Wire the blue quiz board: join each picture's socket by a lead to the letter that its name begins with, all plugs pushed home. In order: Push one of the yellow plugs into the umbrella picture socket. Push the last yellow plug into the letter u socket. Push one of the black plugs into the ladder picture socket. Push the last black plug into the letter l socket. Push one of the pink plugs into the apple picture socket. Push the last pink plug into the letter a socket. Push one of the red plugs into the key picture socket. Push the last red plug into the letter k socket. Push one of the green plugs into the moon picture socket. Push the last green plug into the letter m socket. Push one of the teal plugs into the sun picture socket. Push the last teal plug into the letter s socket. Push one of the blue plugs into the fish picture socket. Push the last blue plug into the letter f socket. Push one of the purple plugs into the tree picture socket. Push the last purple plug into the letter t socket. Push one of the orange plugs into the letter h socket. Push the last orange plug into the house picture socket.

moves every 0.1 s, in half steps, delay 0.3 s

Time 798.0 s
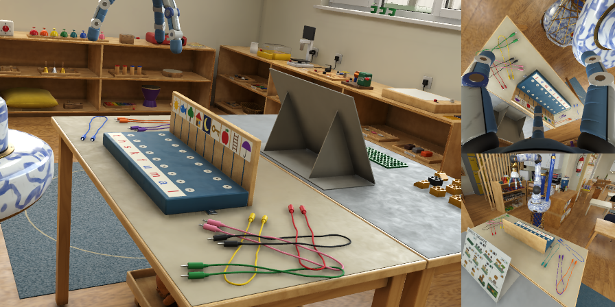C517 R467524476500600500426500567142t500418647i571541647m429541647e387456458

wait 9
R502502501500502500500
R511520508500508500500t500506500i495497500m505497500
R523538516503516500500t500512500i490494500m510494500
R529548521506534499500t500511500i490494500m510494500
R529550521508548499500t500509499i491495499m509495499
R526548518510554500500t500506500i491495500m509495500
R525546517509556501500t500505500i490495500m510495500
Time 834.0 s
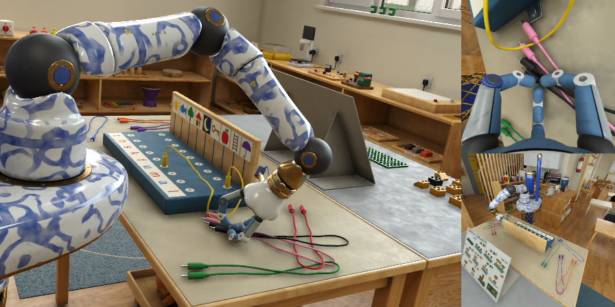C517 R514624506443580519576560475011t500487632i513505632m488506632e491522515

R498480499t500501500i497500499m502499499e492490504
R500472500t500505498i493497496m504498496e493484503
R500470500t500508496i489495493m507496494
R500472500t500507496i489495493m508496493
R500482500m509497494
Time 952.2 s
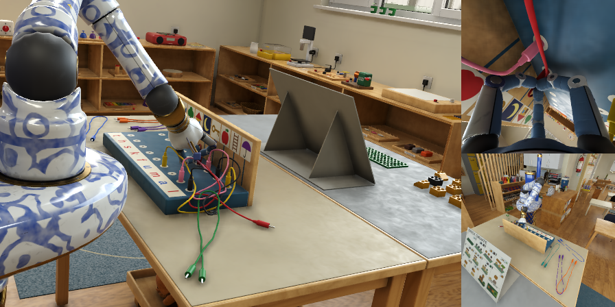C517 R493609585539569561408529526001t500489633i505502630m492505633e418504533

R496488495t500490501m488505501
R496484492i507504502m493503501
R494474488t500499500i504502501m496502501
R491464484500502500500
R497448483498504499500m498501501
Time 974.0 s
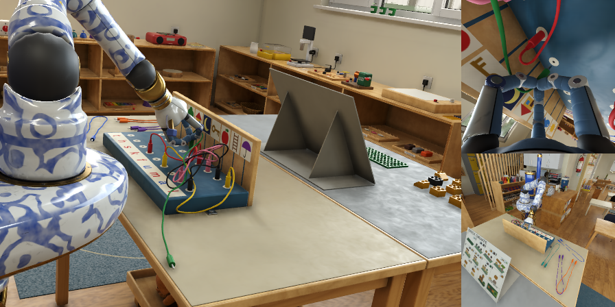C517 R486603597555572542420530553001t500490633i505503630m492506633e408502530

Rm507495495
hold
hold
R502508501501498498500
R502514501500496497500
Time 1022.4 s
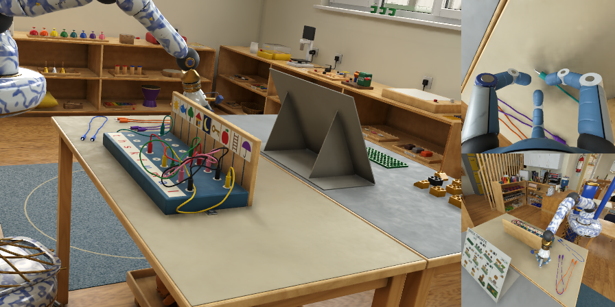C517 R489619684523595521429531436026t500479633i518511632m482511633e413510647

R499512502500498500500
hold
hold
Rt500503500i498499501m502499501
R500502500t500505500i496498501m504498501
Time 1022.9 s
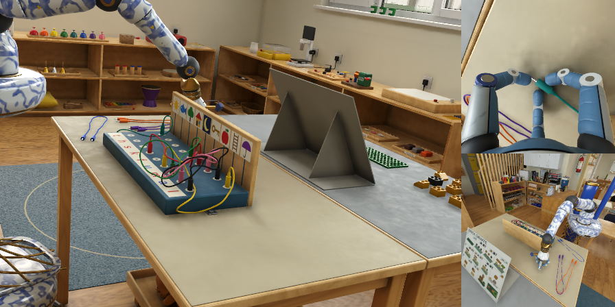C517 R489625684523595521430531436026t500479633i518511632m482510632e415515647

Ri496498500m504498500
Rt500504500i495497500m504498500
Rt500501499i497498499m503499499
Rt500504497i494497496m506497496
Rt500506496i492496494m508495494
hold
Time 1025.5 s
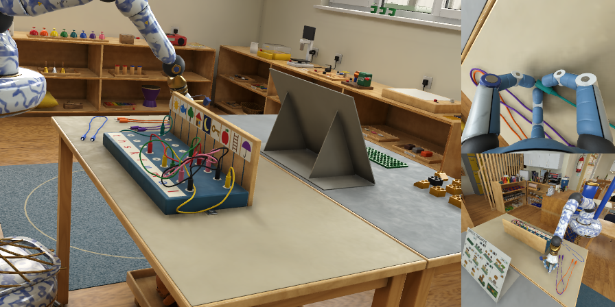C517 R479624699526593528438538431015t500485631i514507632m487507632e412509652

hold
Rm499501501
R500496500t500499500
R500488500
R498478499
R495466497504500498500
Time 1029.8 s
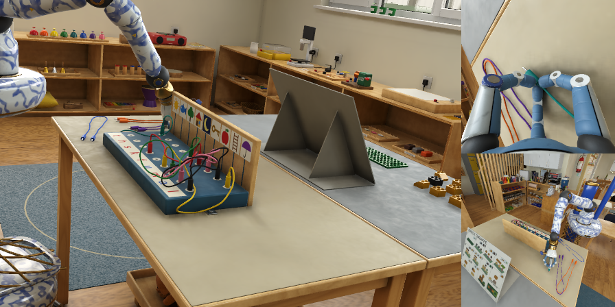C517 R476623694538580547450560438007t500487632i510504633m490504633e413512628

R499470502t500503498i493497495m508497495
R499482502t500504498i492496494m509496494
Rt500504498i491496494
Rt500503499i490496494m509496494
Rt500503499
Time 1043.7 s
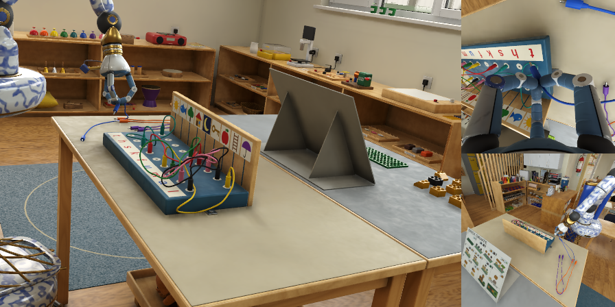C517 R429593644526592471524523594004t500491631i512505632m493501632e368469676

R555486485539516483500
R551492487538514485500
R551498487537514489500
R555502488539514491500
R563512488544514490500
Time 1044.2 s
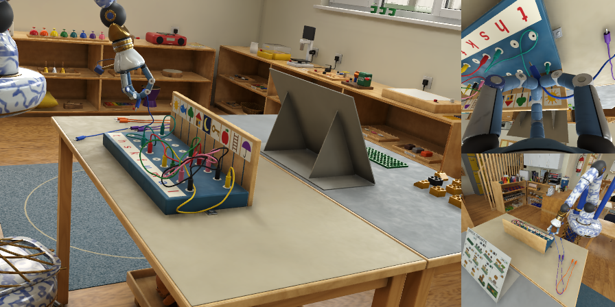C517 R445587640540592499542483589004t500491631i512505632m493501632e372463645

R569520486549516490500
R563538484552516493500
R549560486549514493500
R534562490538510495500
R520552497522506496500
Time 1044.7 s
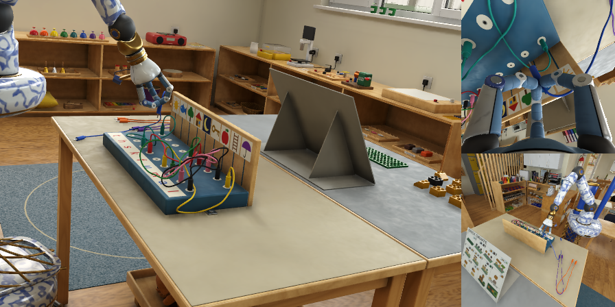C517 R462590637548584526552449569004t500491631i512505632m493501632e378474611

R508534503511502498500
hold
hold
hold
hold
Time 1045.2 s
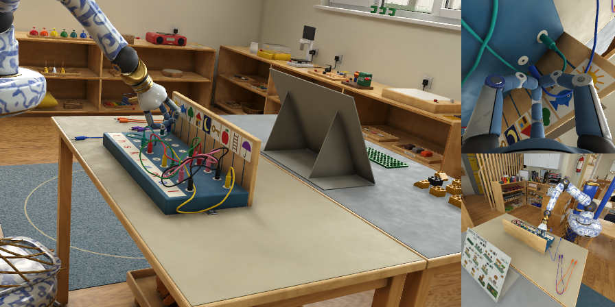C517 R469602635552575541554434551003t500491631i511504632m493501632e382497586

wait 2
R500504500495492497500
R500506497489484492500
R500506497485480490500
R501506498487482491500
R503506500492490494500
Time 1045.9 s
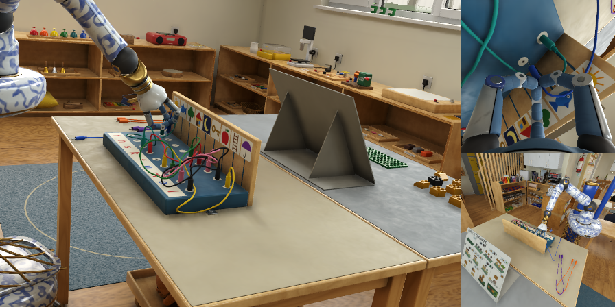C517 R468602635552574541552433553003t500491631i511504632m493501632e382499585

R503506500
R503506502
R503508502
R500508500
R498506499
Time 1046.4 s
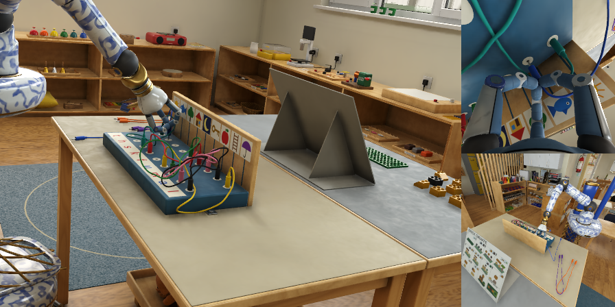C517 R469604634552575541541436565003t500491631i511504632m493501632e383500584

Rt500504498i491497494m510497493
hold
hold
R499508502
R500512503
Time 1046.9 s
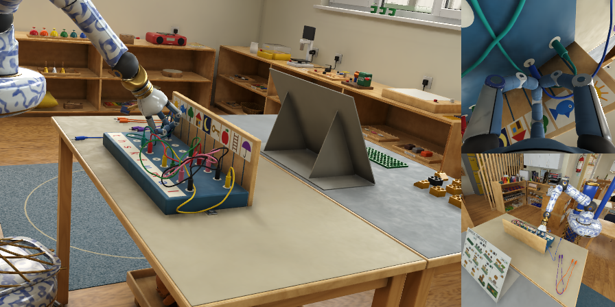C517 R469605634553575541541436565003t500491630i511505632m493502632e383501584

R502514501
R500514500
R499518502
R500520503
R502518501i491495495
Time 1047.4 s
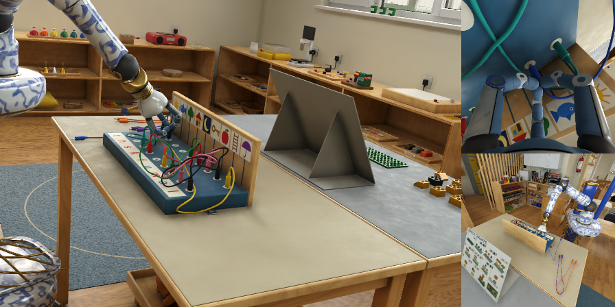C517 R469606635553575541541436565003t500492630i511505632m493503632e384502584

R502514501
hold
hold
R502504501500500500500
R500496500t500498500i495497497m506497496
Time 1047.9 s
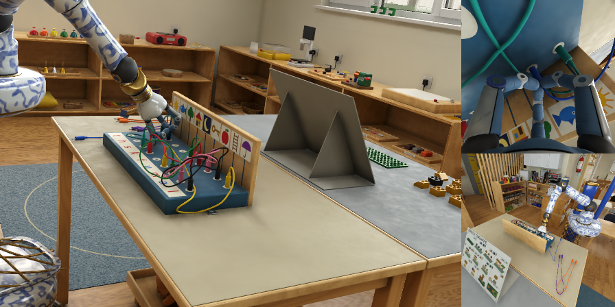C517 R469608635553575541541436565003t500493630i511506631m493504632e384504583

R500494500t500491502i502501500m496503499
R498492499t500487502i507505501m490507500
R495486497t500489503i508506501m488508501
R492482494t500494501
R489474492i503502501m496502501
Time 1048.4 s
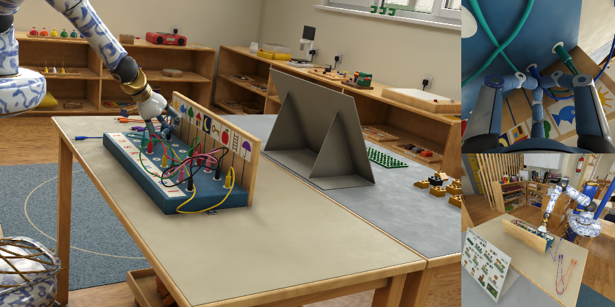C517 R469607635553575541541436565007t500488631i511506631m492504631e384503583

R483470493
R463480501495502507500
R440494511488502516500
R427502519481504530500
R423502519474506540500
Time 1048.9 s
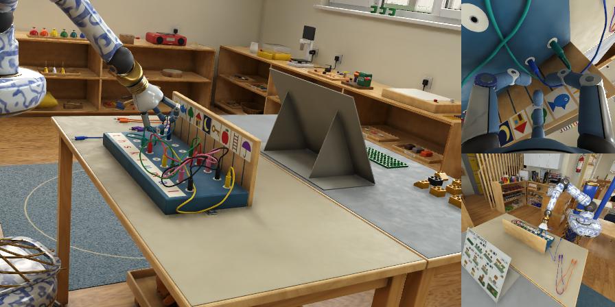C517 R465601633552575540541436565027t500479632i519511633m481510633e379498583

R427496517469508544500e529408690
R432494516466508544500e523434698
R438492517466510544500e516464681
R440494516463510545500e513486654
R440496516462510547500e512504631
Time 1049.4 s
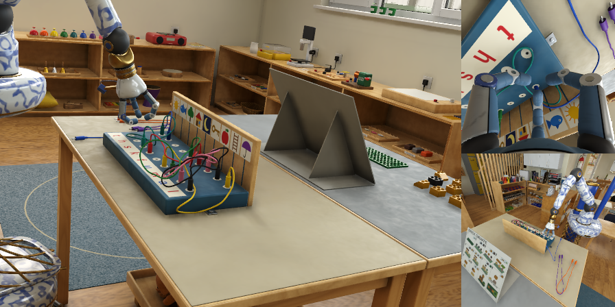C517 R444602637527594520560467573027t500479632i519511633m482510633e383476613

R440498516460510545500
R437502516461508544500
R437508516460508543500
R440522516460508543500
R444534517462508539500
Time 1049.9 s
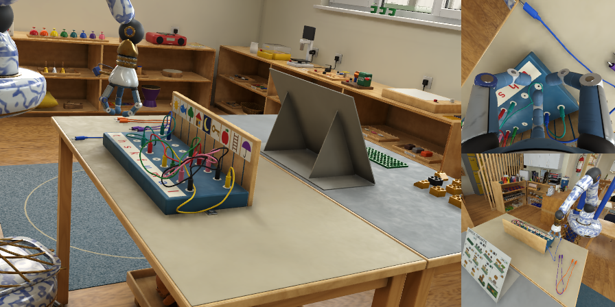C517 R426602640488599488570517570026t500479632i519511633m482510633e386473650

R460544511472504529500
R477546505483502517500
R489530502491502509500
R497510500
hold
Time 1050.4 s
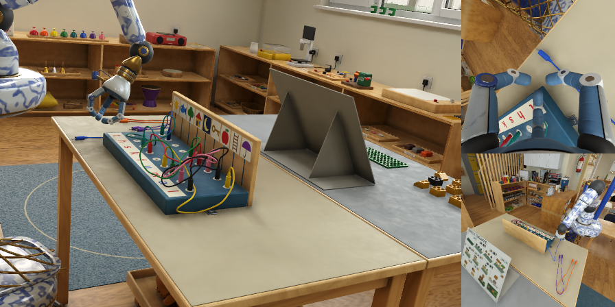C517 R411610643457582462561558554026t500479632i519511633m482510633e395487669

hold
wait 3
R487508501
R474520501
R467526501500502500500
R468528500
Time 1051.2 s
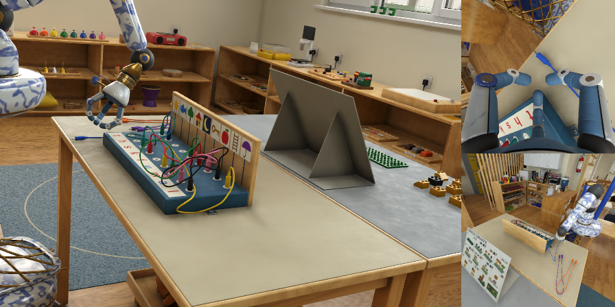C517 R410612643454580460560560552026t500479632i519511633m482510633e397492672

R477530498
R488530496
R493524495
R495518497t500504500i497498500m503499500
R497512498t500506500i495497500m505498500
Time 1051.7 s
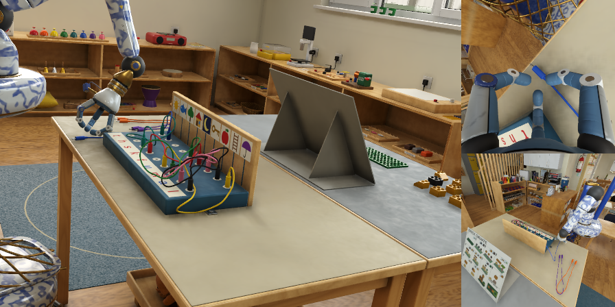C517 R403619643454580461561561552026t500479632i519511633m482510633e398495674

R500506500
R500504500t500504500i495498500m504497500
Rt500503500i495498500m504498500
R500504500t500503500i495498500m504498500
Rt500504500i495498500m505498500
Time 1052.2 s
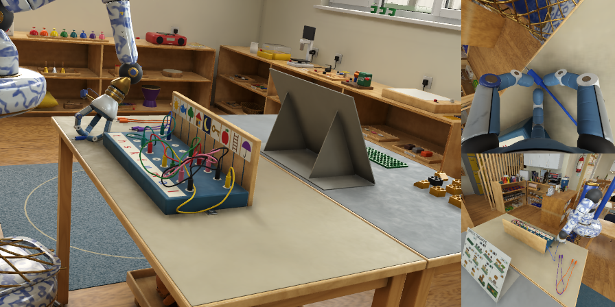C517 R402624642454580461561560552018t500484632i515508633m485509633e400498674

R498500499t500504500i495498500m505498500
R498498499t500499500i499501500m505498500
R498494499t500500499i498500499m501500499
R500488500t500502498i495498496m505498496
R500480500t500504498i493497495m505497495
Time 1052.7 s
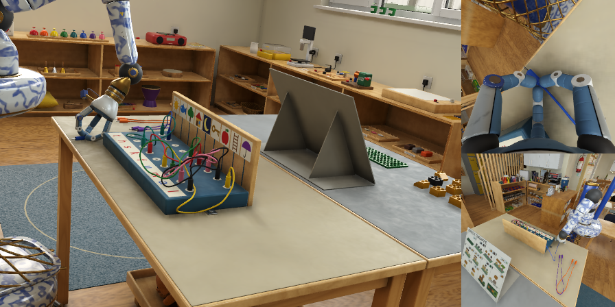C517 R402624642454580461561560552007t500488633i510505633m490505633e400498674

R500474500t500504498i493496495m506497495
R500470500i492497495m507497495
R500472500500502500500i493497495
R500482500t500503499
hold
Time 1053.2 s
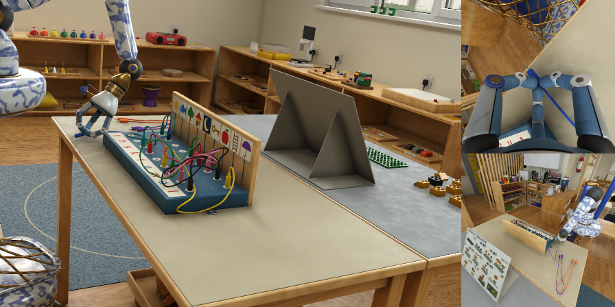C517 R402620642454580461561560552005t500490631i509504633m491504633e399495673

Ri493498496
hold
R502496497
R513480489501500498500
R525462479505500493500
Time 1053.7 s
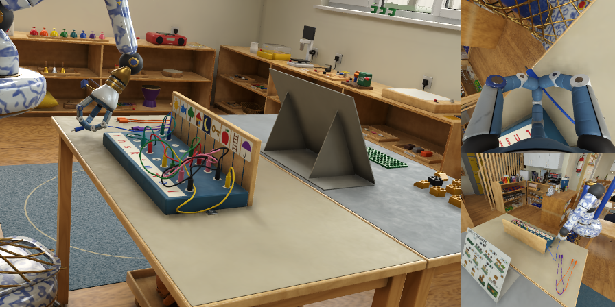C517 R401616642454580461561560551002t500492630i509504632m491503632e397492673

R535444468509500484500i492497495
R543430460512502477500
R551422453516504470500
R556424446520504465500t500502499m508497495
R563434439522504459500
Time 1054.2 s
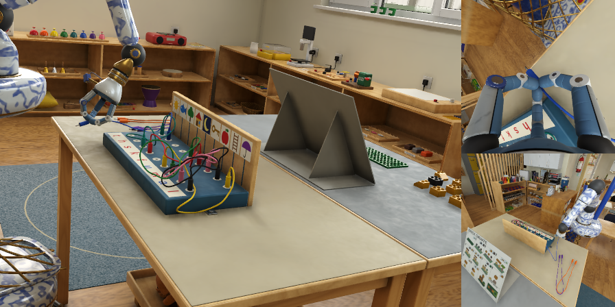C517 R407608638459584464565554553002t500492630i509503633m491503632e393485667

R568448436526506457500
R570464432526506457500i491497494m509497494
R574476430527504455500t500503498i490496493m510496493
R575486429529504456500t500504498
R575494426530506458500
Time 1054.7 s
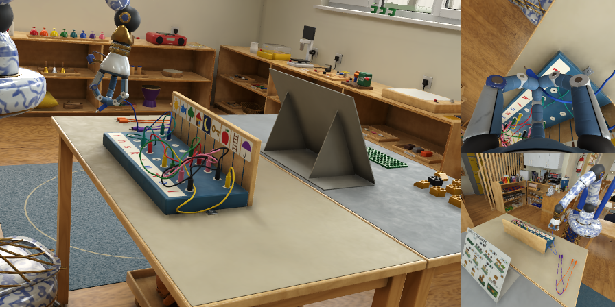C517 R424590624489598484580518557002t500492630i509503633m491503633e379467648

R578500425530506458500
R579504424531504456500
R579512426530504458500
R575522429531504460500
R561544443527504465500
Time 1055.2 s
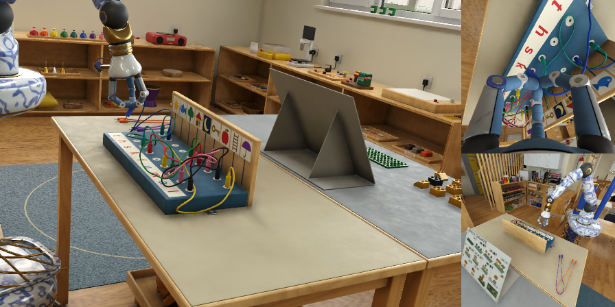C517 R446587605528596509581472551002t500493630i509503633m491503633e376468622

R542564459523504472500
R525562479517502480500
R513550492509500487500
R506528499
R503510502
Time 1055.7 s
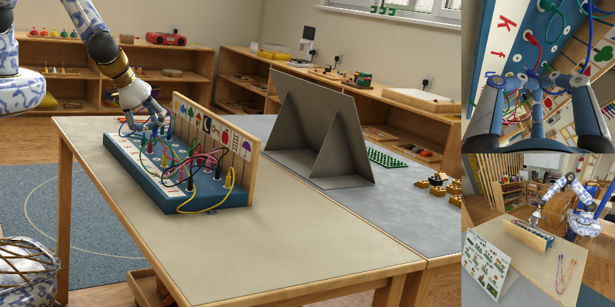C517 R464595588556578529568437537002t500493630i509503633m491503633e376487590

hold
hold
R499500502
hold
hold
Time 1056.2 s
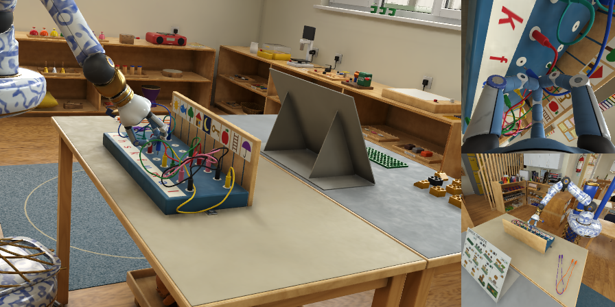C517 R466602587560573532565432535002t500493630i509503633m491503633e376495582

R497508500506506499500
R494516501508508499500
R496514499506506499500
R502510501503502500500
R504506501
R503506500
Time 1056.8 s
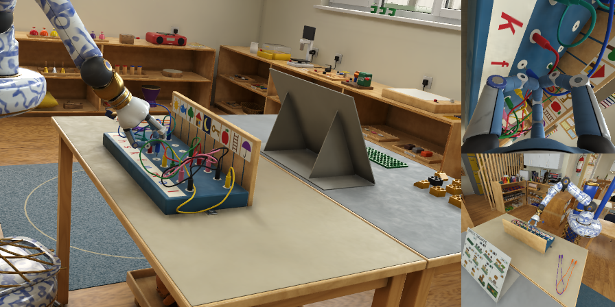C517 R465603587561572533565431530002t500493630i509503633m491503633e374497580

R500506500
R499506502
hold
R500504500
hold
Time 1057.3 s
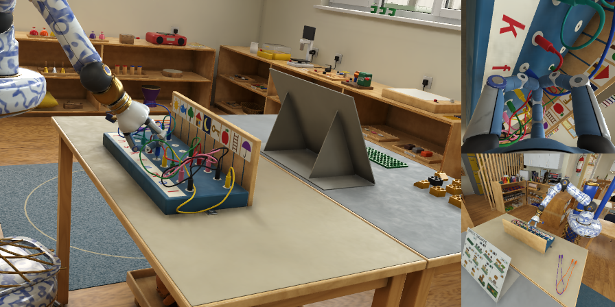C517 R466605587562571533566430529002t500493630i509504633m491503633e375499579

hold
R500506500
R500512500
R500516500
R500514500
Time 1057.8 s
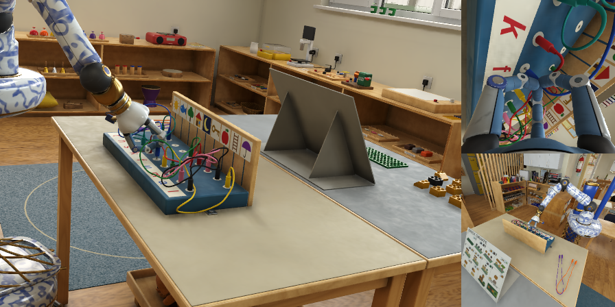C517 R466606587562571533565430529002t500493630i509504633m491504633e375500579

R499516502
R499520502
R499520502
R502516501
R502514501
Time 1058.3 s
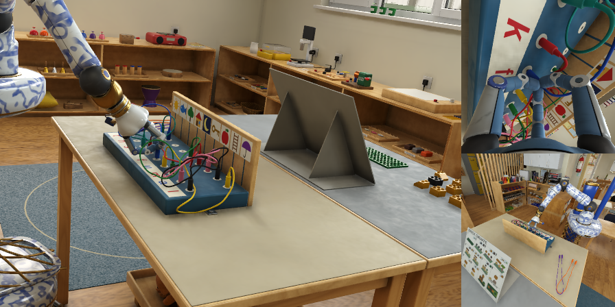C517 R466608587562571533565430529002t500494629i509505633m491505632e375501578

hold
hold
R502504501t500501500i491495494m509495494
R500496500500500500500t500494502i498499497m502499497
R500494500t500487503i506504500m494504500
R498492499t500486503i509506500m491506500
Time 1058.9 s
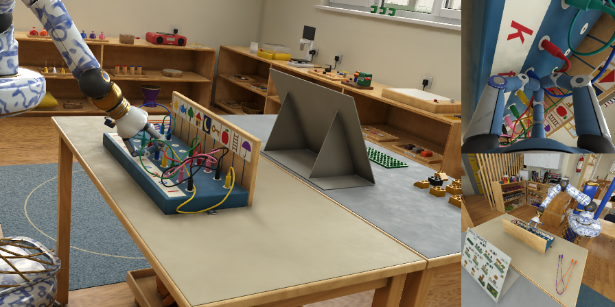C517 R465609587562571533565430529002t500495629i509505633m491505632e375502577

R494488498t500487503i510507501m490506501
R491484496t500494501i509505501m494503501
R487474494t500499500i507503501
R485464494i501500500
R489446505498500503500
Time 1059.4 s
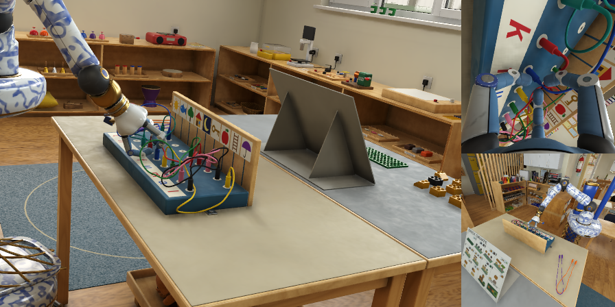C517 R464606586562571533565430529025t500479633i517510632m483510632e374501578

R496426517494498505500i497499500
R497410532485496511500i498499500
R494402547477496515500
R491416575474494519500
R488442600472492522500
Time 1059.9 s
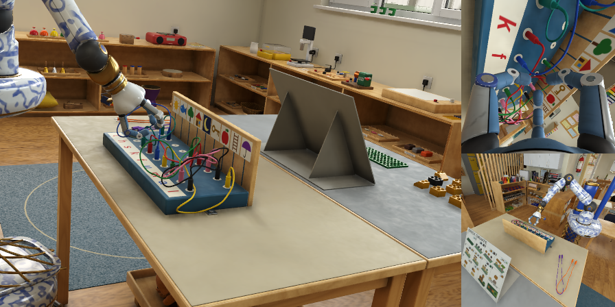C517 R462592588560574530567433532027t500479633i519511633m482510632e371489584

R486468613471492524500
R486482620469492527500
R486490623467490528500
R486494623469490530500
R485496622468490531500
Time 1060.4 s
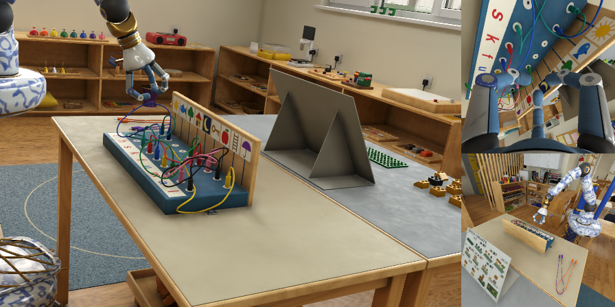C517 R458576611543589513574456551026t500479633i518511633m482510632e372467618

R486496620467490533500
R486498623468488534500
R486500623470488535500
R486504623473488535500
R487512621473490535500
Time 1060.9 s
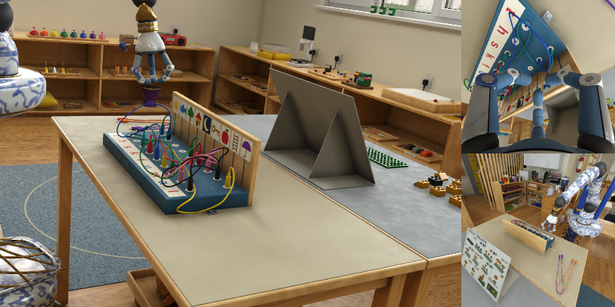C517 R453575644517598489575494566026t500479633i518511633m482510632e375465649

R488534614476490534500
R489558605478490534500
R491584582481490533500
R494604560482492532500
R497612542486494527500
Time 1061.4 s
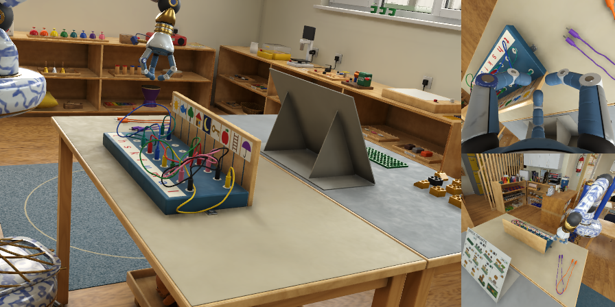C517 R448579675489593465564534569026t500479633i518511633m482510632e386479671

R497606532491494523500
R497588522493496517500
R498566516496496509500
R499536509
hold
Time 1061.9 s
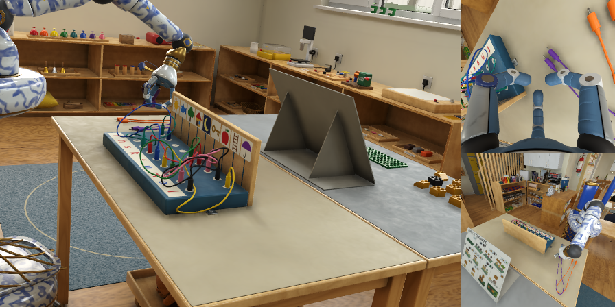C517 R446606688468581452547558566026t500479633i518511633m482510632e401513685

hold
hold
hold
hold
hold
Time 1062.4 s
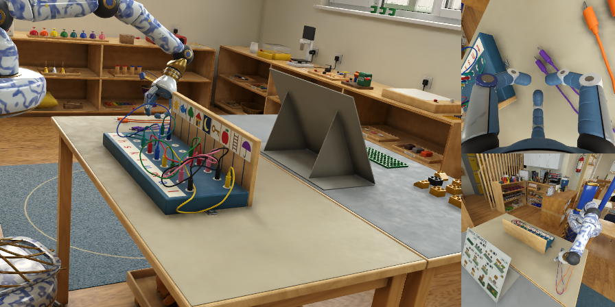C517 R445612689467580450545560566026t500479633i518511633m482510632e403523687

R497512490500516500500
R494524484500530500500
R494532481500538500500
R491534481500540500500
R492530487502528501500
R494526491502514501500
R496520495500506500500
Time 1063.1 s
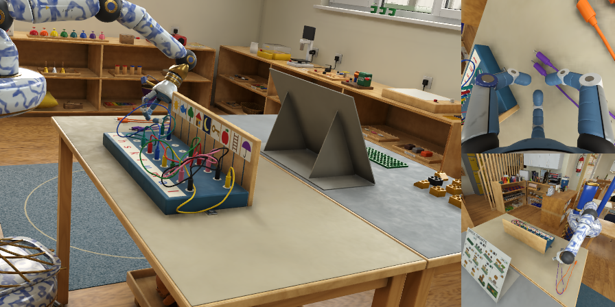C517 R444617687458580457556560557026t500479633i518511633m482510632e406527684

R498516496t500502500i498499500m502499500
R498510499t500505500i496497500m504498500
R498506499
R500506497t500504500i496498500m504498500
R500506497t500504500i495499500m504498500
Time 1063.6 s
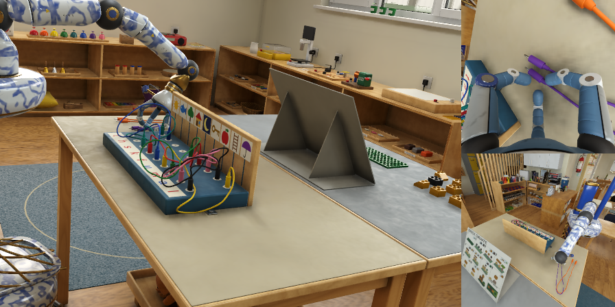C517 R443623685452580464564560548025t500480633i518510633m482510632e408532680

R498506499t500504500m504498500
Rt500504500i495500500m504498500
Rt500504500i495500500m504498500
R500500497t500499500i499502500m504498500
R500496497t500499500i500502500m504498500
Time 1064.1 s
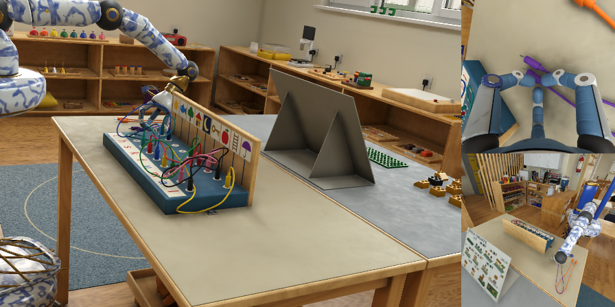C517 R443624685452580464564560548012t500487633i513505632m487506632e408532680

R500490497m504498500
R500480500m505498500
R500472500t500502499i497499499m502499498
R500470500t500505497i493497496m504498495
R500472500t500507496i490495494m507497493
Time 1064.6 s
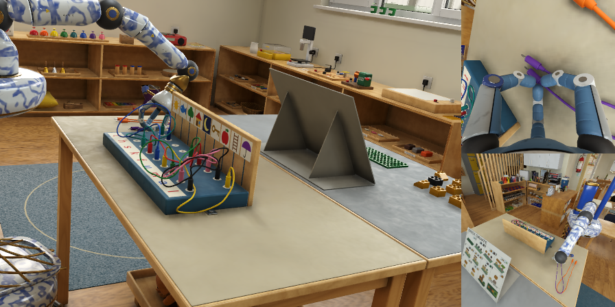C517 R443623685452580464564560548008t500487633i513506633m492504633e408531680

R498482499i490495493
Rt500503498i493496495m506498496
Rt500499500i497499498m502501499
hold
hold
